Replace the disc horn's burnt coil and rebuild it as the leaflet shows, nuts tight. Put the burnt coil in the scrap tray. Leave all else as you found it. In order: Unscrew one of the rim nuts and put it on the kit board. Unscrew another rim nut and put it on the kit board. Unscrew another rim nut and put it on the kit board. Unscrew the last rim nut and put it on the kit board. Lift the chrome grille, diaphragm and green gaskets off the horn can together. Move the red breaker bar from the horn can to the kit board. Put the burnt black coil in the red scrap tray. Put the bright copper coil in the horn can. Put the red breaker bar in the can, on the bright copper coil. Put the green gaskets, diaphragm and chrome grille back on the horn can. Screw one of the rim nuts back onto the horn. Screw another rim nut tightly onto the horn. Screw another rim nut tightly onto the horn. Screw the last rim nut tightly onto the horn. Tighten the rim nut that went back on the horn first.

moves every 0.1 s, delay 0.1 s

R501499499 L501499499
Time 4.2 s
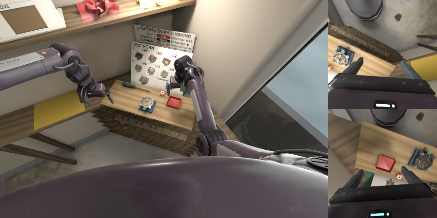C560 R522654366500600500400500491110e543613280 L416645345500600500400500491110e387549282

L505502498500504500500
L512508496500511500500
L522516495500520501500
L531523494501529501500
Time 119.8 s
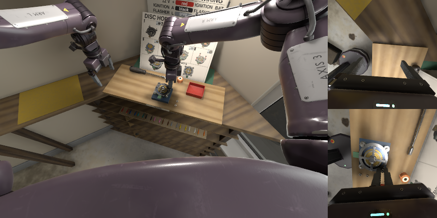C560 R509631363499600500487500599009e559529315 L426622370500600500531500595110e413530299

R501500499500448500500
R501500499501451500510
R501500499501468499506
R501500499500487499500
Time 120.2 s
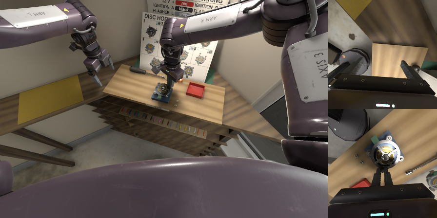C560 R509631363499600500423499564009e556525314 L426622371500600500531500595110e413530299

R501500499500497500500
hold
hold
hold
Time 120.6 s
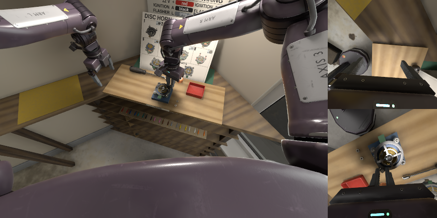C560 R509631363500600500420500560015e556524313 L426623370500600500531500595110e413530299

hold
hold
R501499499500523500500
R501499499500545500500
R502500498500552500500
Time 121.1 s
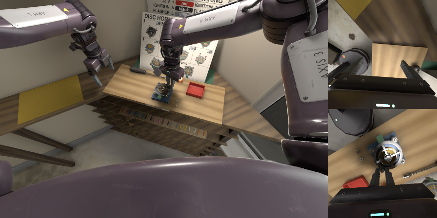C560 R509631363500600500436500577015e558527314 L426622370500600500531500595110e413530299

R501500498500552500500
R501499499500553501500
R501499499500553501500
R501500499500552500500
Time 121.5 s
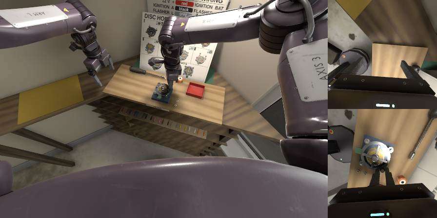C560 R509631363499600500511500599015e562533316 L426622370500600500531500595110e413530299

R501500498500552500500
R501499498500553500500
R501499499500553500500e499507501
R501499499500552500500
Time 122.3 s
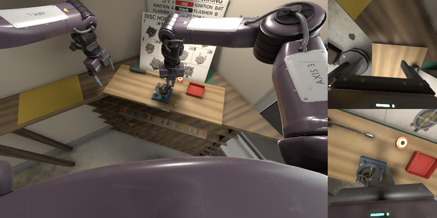C560 R509631363500600500599500486015e563539316 L426623370500600500531500595110e413530299

R501499499500552500500e496499500
R501499499500553500500e494502501
R500499499500553500500e495504501
R501499498500553501500e495501501
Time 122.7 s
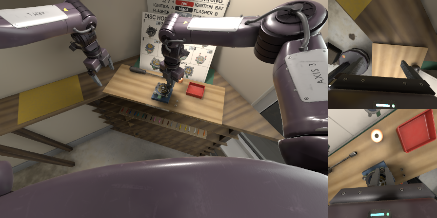C560 R509631363500600501559500419015e563538316 L426622370500600500531500595110e413530299

R501499498500552501500e495501501
R501499499500552500500e495503501
R501500499500553500500e494503501
R501500498500553501500e495502501
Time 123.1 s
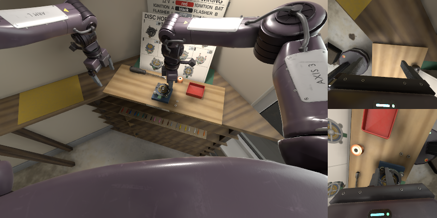C560 R509631363500600501483501401015e563538316 L426623370500600500531500595110e413530299

R501499498500553501500e497499500
R501499499500553500500
R501499499500549500485e495503501
R501500498500531501500
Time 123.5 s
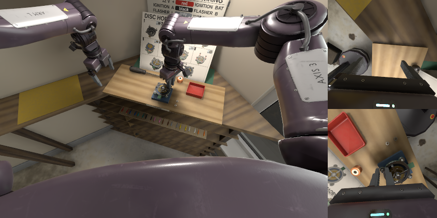C560 R509631363500600501417500444015e563538316 L426622370500600500531500595110e413530299

R500499498500512501500
R501499498499503500500
R501499499
R501499499500500500500
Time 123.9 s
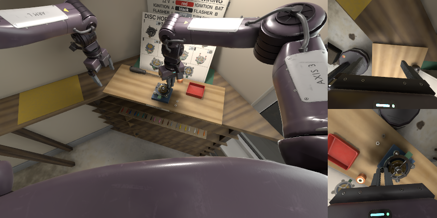C560 R509631363500600500408500461009e563539316 L426623370500600500531500595110e413530299

hold
hold
hold
R501499499500478500500e494492499
R501499499501455500500
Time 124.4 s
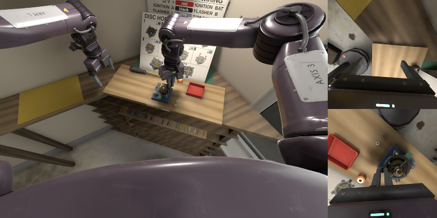C560 R509631363500600500414500449009e563537316 L426622370500600500531500595110e413530299

R501499499501447500500
R501499499500448500500
R501499499500448500500e489488498
R501499499501447500500
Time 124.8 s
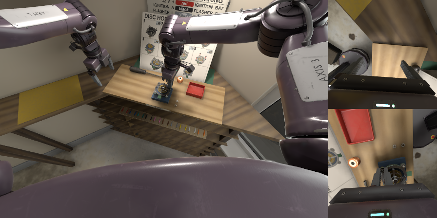C560 R509631363499600500477500403009e560531315 L426622370500600500531500595110e413530299

R501499498501447500500e492494499
R501499498501447499500e495502501
R501499498501447500500
R501499498500447500500e496500500
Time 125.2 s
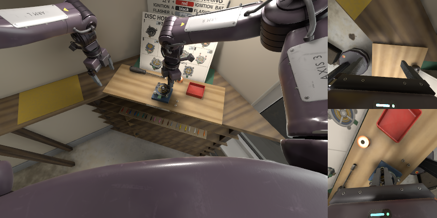C560 R509631363500600500554501416009e560529314 L426622370500600500531500595110e413530298

R501499498500447500500e496503501
R501499499500447500500e496503501
R501499499501447500500e497502501
R501499499501447500500e498503501
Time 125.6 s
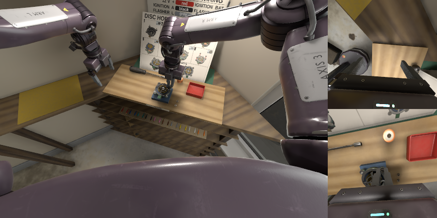C560 R509631363500600500598500481009e559529315 L426622370500600500531500595110e413530299

R501499499500447500500e497504501
R501499499500447500500e496503501
R501499499501447500500e496502501
R501499499501447500500e497502501
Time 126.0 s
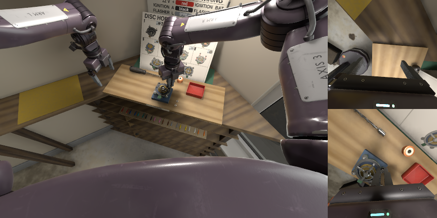C560 R509631363500600500582500558009e559529315 L426622370500600500531500595110e413530299

R501499499500448500500e496503501
R501499499500448500500e495503501
R501499499500447500500e497501500
R501499499501447500500e496500500
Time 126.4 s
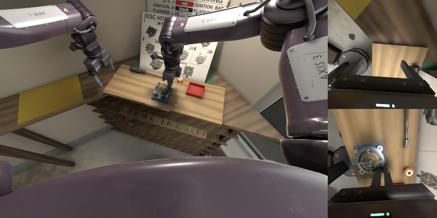C560 R509631363500600500515500599009e559529315 L426622370500600500531500595110e413530299

R501499499501447500500e497500500
R501499498500447500500
R501499498500447500500
R501499499500451500500
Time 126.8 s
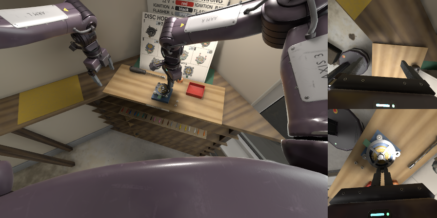C560 R509631363499600500448500585009e558527314 L426622370500600500531500595110e413530299

R501496499500469500500
R501494499
hold
R501498498
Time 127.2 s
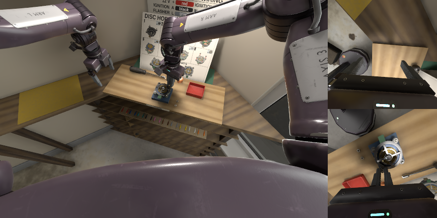C560 R509629363499600500420500560009e556523313 L426622370500600500531500595110e413530299

hold
hold
R502493498500513500500
R504487497500527500500
R507487494500539500500
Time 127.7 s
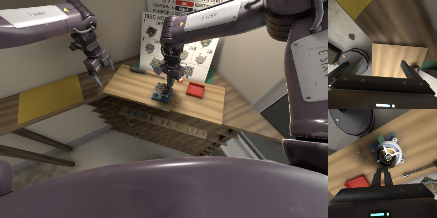C560 R509627362499600500429500570009e559522313 L426623370500600500531500595110e413530299

R511490490500547500500
R515494487500551500500
R516498486500552500500
R516502486499551500500
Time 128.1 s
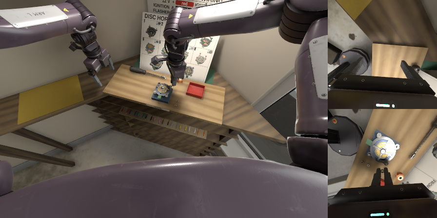C560 R514624358500600501493499600009e569525312 L426622370500600500531500595110e413530299

R514505487499551500500
R511508490500552500500
R508512492500552500500
R506516495500551500500
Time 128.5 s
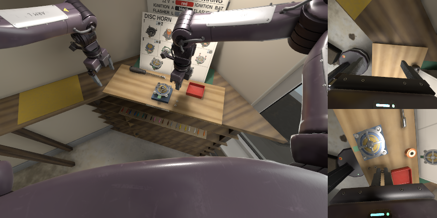C560 R519627354500600500565500576009e577532313 L426622370500600500531500595110e413530299

R503519497500551500500
R501521498500552500500e498521504
R500522498500550500500e496521504
R500519499500542500500e497519503
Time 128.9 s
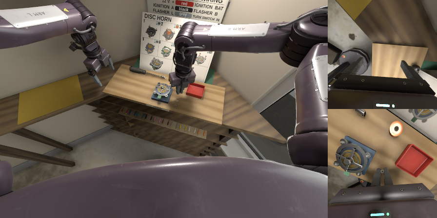C560 R520636353500600500600500508009e578542314 L426623370500600500531500595110e413530299

R501516499501532500500e496514502
R500512499501518500500e498511502
R500508499500506500510e497508502
R501504498500501500509e497503501
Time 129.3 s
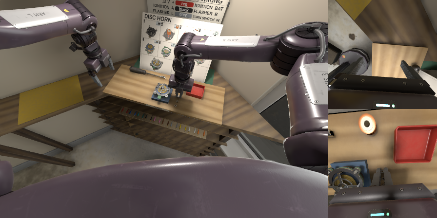C560 R520643353500600501595500469009e578546314 L426623370500600500531500595110e413531299

R501501499
hold
hold
hold
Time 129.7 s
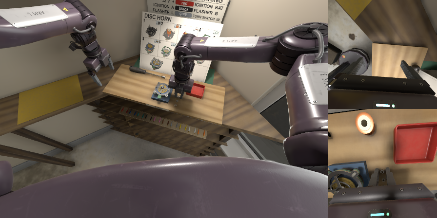C560 R520643353500600500595500468018e578546314 L426622370500600500531500595110e413530299

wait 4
R499499499
hold
hold
hold
R501492499500502500500
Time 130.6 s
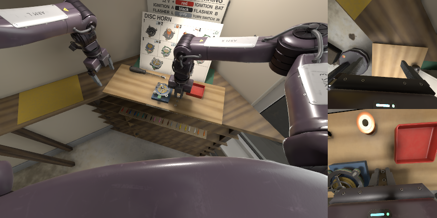C560 R520643353500600500595500468018e577546314 L426622370500600500531500595110e413530299

R501483499500507500497e498489500
R500471498500523500500e497477499
R499464498500540500500e498471497
R495464498500549500500e492473498
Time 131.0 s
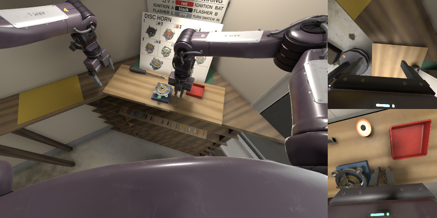C560 R520636353500600501588500453018e578541314 L426622370500600500531500595110e413530299

R489469499499552500500e486476499
R477480499499553500500e475485503
R466490499500554500500e468495506
R459496498500554500500e462498506
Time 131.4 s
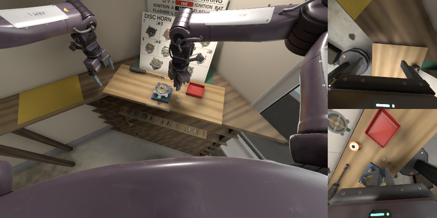C560 R514624353500600500531500405015e573530313 L426622371500600500531500595110e413530299

R458499498500552501500e462502505
R461499498500548501500e463503503
R467500497500543500500e464502501
R476501498500533500500e472503500
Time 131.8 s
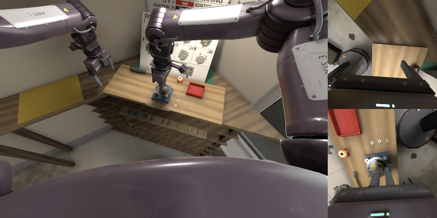C560 R495623353500600500448500415015e554530315 L426622370500600500531500595110e413530299

R485503499500523501500e482507501
R494506499500512501500e490507501
R499507499
R501505498
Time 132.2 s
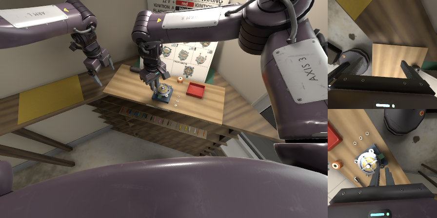C560 R489625353500600500425500433015e550532315 L426623370500600500531500595110e413530299

R501501499500500500500
hold
hold
hold
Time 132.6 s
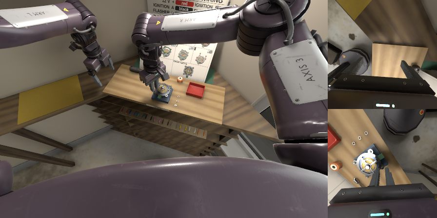C560 R488626353500600500425500433015e549532315 L426622370500600500531500595110e413530299

hold
R503500498
hold
hold
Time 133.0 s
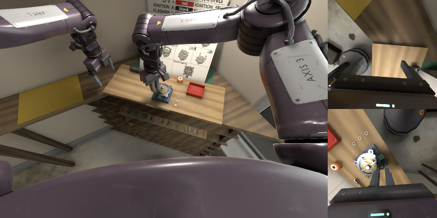C560 R489626353500600500425500433015e550532315 L426622370500600500531500595110e413530299

R501499499
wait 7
R501503500500501500500
R501507500500502500500
R501510500500502500500
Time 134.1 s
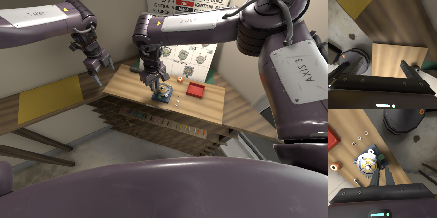C560 R489627353500600500424500434015e549533316 L426622370500600500531500595110e413530299

R501510500
R501508499
R501506498
hold
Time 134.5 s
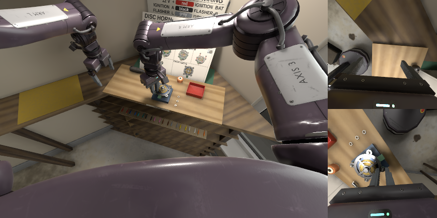C560 R489631353500600500424500435015e549535316 L426622370500600500531500595110e413530299

R502500499
R502500499501500500485
hold
hold
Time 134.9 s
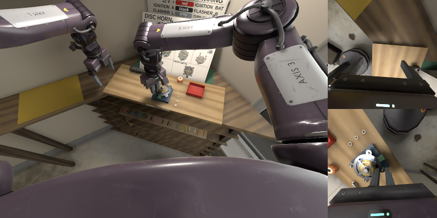C560 R489631353500600501424501435015e549536316 L426622371500600500531500595110e413530299

hold
hold
hold
hold
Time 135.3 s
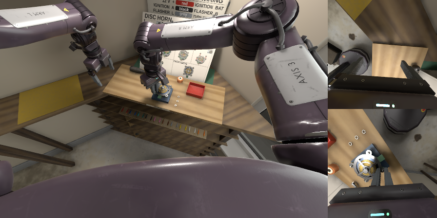C560 R489631353500600501424500435010e549536316 L426622371500600500531500595110e413530299

hold
hold
hold
hold
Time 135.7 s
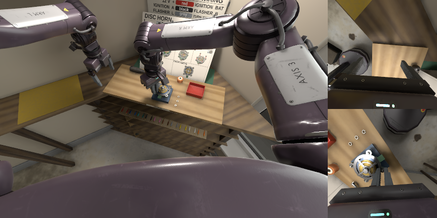C560 R489631353500600501424500435009e549536316 L426622371500600500531500595110e413530299

R501500499500479500500
R501500499500457500500
R501500499500449500500e490487496
R501500499500448500500
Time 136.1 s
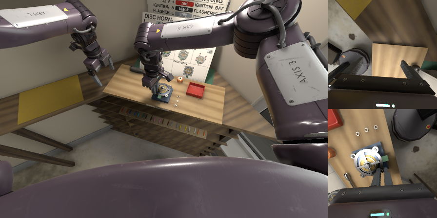C560 R489632353500600500466500406009e547532315 L426622371500600500531500595110e413530299

R501500499501448500500
R502500499501449500500
R502500499501449499500
R502500499501449499500e493497498
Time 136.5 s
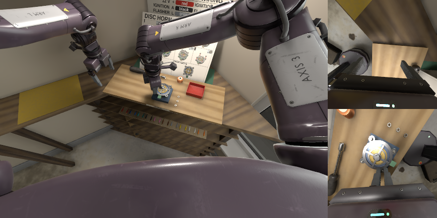C560 R489631353500600500542500409009e544526313 L426622371500600500531500595110e413530299

R502500499500449500500e498504501
R502500499500448500500e499506502
R501500499500448500500e498504501
R501500499500449500500e497503500
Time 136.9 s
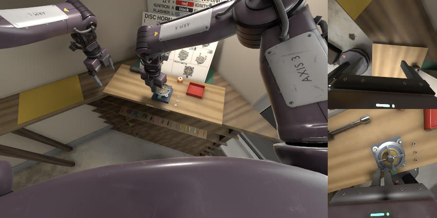C560 R489632353500600500594500466009e545527313 L426623371500600500531500595110e413530299

R501500499500449500500e498503500
R501500499500448500500e498502500
R502500499501448500500e497501500
R502500499501449500500e498503501
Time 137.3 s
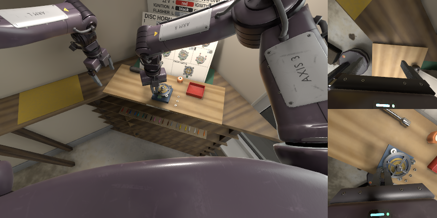C560 R489631353500600500591500542009e544526313 L426622371500600500531500595110e413530299

R502500499500449500500e498504501
R501500499500448500500e496502500
R501500499500449500500e496502500
R501500499500449500500e497502500
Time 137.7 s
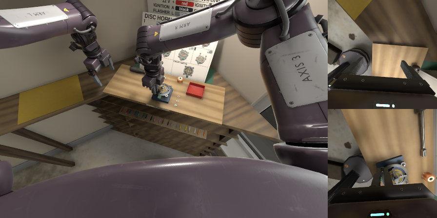C560 R489631353500600500535500594009e544526313 L426622371500600500531500595110e413530299

R501500499500448500500e497502500
R501500499500448500500e497502500
R502500499500449500500e497502500
R502500499501449500500e498503501
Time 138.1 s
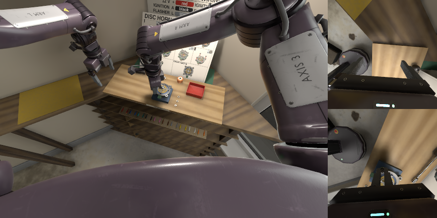C560 R489631353500600500459500591009e544526313 L426622371500600500531500595110e413530299

R501500499501448500500
R501500499500452500510
R501500499500469500506
R501500499500488500500
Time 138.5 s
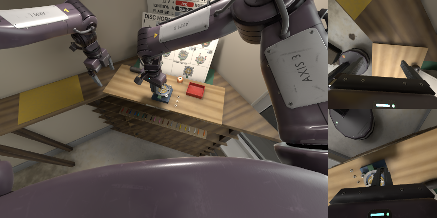C560 R489632353500600500412500547013e542523312 L426623371500600500531500595110e413530299

hold
R501499499501500500500
hold
R501498499500500500500
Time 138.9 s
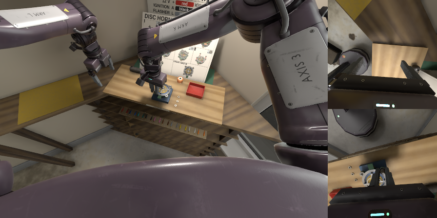C560 R489632353500600501411500545015e542523311 L426623370500600500531500595110e413530299

hold
hold
hold
R501500498500522500500
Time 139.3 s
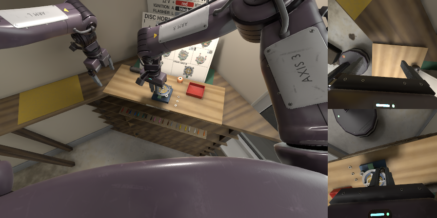C560 R489632353500600500411500545015e542523312 L426623370500600500531500595110e413530299

R501500498500544500500
R502499499500552500500
R502499499500553500500
R501500499500553500500
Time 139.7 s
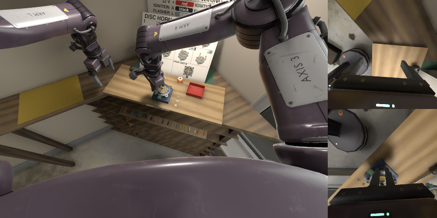C560 R489632353500600500454500589015e545527313 L426623370500600500531500595110e413530299

R501500499500553500500
R501499498500553500500
R502499499500553500500
R502500499501552500500
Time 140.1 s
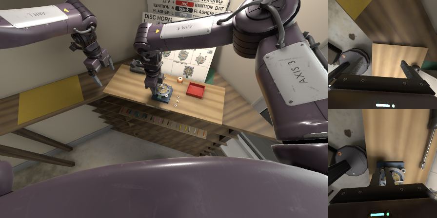C560 R489632353500600500533500595015e548534316 L426623370500600500531500595110e413530299

R501500498501552500500
R501500498500553501500e499507501
R501500499500553501500e497501500
R501499499500552500500e496502500
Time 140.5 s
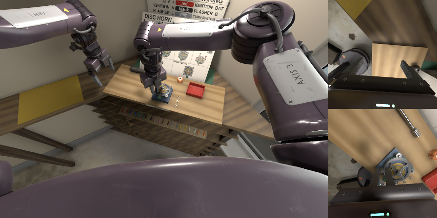C560 R489632353500600500594500533015e550538316 L426623370500600500531500595110e413530299

R501499498500552500500e496502500
R502500498500553500500e497499499
R502500498500553500500
R502500497500553500500e497502500
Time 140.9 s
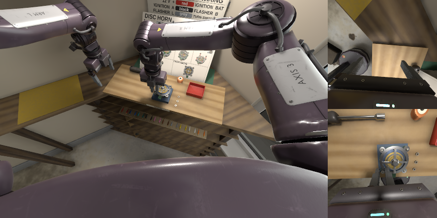C560 R489631353500600501589500455015e550538317 L426622370500600500531500595110e413530299

R501500498500553501500e497500500
R501499499500552501500e497501500
R501499499500553500500e497502500
R501498499500553500500e497502500
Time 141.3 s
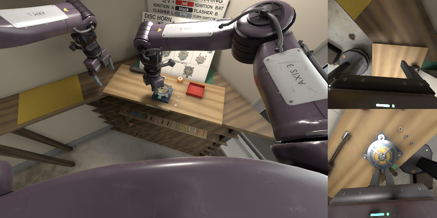C560 R489632353500600501530500405015e550538317 L426622370500600500531500595110e413530299

R500499499500552501500e497502500
R501500499500553501500e496501500
R502499499500553500500e496502500
R501499499500553500500e496502500
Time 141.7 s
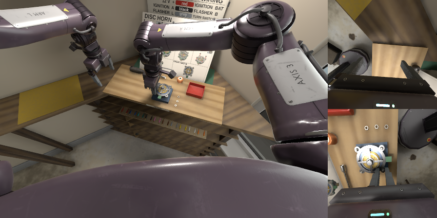C560 R489632353500600501453501412015e549538317 L426623370500600500531500595110e413530299

R502500498500549500485e497503500
R503500498500532500500
R502500498500513501500
hold
